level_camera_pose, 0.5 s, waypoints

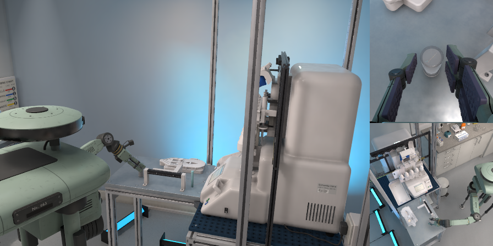R -237 718 1611, 65 70 29, 41 0 -91, 43. Base. Camera 785, 0 28 96, 100 -2 0
R441679653565570529541500409043 B500500500

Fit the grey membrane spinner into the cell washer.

R435681650589521540541500409043
